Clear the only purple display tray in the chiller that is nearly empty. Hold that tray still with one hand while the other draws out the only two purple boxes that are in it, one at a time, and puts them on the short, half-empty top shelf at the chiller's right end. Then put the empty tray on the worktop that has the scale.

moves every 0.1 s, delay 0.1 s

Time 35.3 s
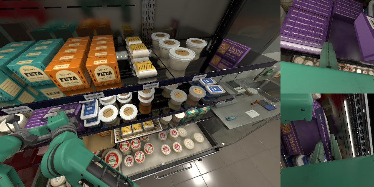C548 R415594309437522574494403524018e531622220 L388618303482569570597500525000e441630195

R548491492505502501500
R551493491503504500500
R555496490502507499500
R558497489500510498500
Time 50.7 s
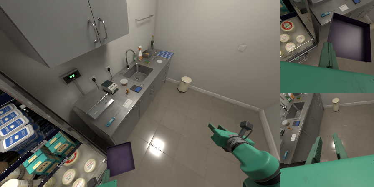C548 R600619312519560577597500476034e569635187 L462657269482569570597500525000e447627135

B558466500
B560465500
B562465500
B563464500
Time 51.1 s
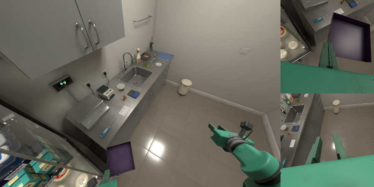C547 R597618315518560578597500477034e568634190 L460656270481569570597500526000e447626136

B564463500
B564462500
B563463500
B562464500
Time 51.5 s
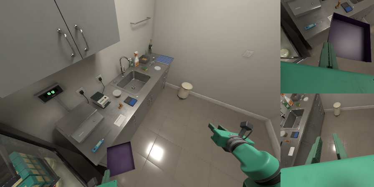C547 R596618311519560578597500477034e567634190 L459657267482569570597500525000e446626137

B561465500
B559466500
B556468500
B553470500
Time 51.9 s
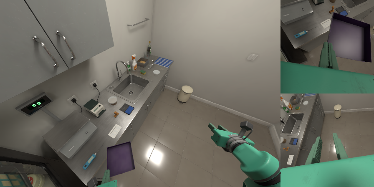C548 R597618309519560578597500477034e567633184 L459656266482569570597500525000e445625131

B549472500
B545474500
B541476500
B535479500
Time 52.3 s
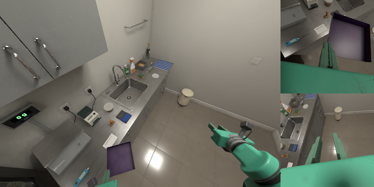C547 R599618309519560578597500476034e568634184 L461657267482569570597500524000e446626133

B530482500
B524486500
B519489500
B513493500
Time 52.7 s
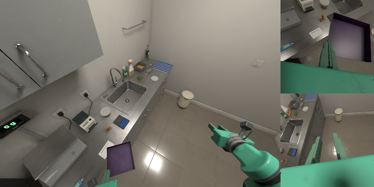C547 R598618308519560578597500476034e567633183 L461656265482569570597500525000e446625131

B507496500
hold
hold
hold
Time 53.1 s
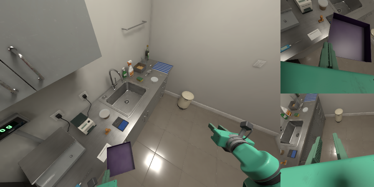C548 R593620300519560578597500476034e562635175 L455658257482569570597500525000e441627123

hold
hold
Re501508506 L494506504500498500500e504510503
L487513508500495500500
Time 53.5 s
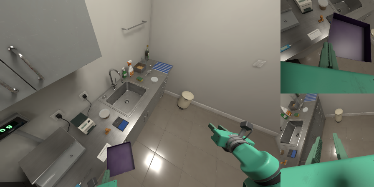C548 R593620300519560578597500476034e562636175 L455658257482569570597500526000e441628123

L477524515500491500500
L469530519500489500500
L464538522500487500500
L463539523500486500500
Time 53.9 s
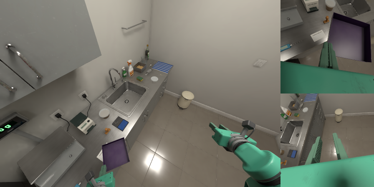C548 R593618300519560578597500476034e563635176 L443668264472570566592500539000e448632129

L463538523500486501500
L463539523500486501500
L463538523501486500500
L464538522501486500500
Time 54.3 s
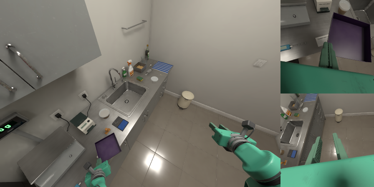C548 R593618300519560578597500476034e563635176 L427686275459570559582500558000e452637141

L463538522500486500500
L464538522500486500500
L464538522500486501500
L465539521500487501500
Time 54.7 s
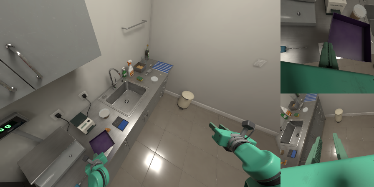C548 R593618300519560578597500476034e563635176 L412701283448570550569500572000e453641157

L467540519500488500500
L469540517500490500500
L471539515500491500500
L472540514500491500500
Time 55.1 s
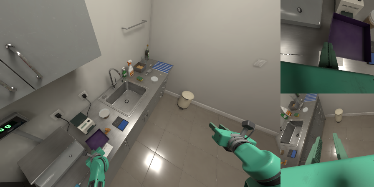C548 R593618300519560578597500476034e563635176 L401715289442570542559500581000e451641173

L475538513500492500500
L479536511500494500500
L486531508500496500500
L492525505
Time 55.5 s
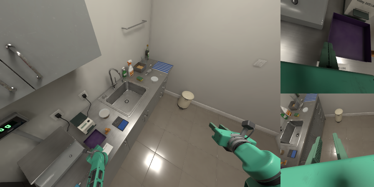C548 R593618300519560578597500476034e563635176 L392731294438569537551500586000e447638190

L497519502
L499515501
L500510500
L500506500
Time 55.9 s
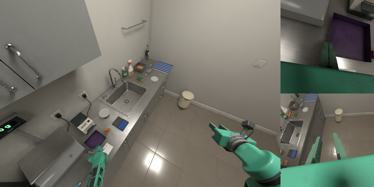C548 R593618300519560578597500476034e563635176 L392736294438570537551500586000e446636196

hold
hold
L501501500
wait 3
L500502500500500500514
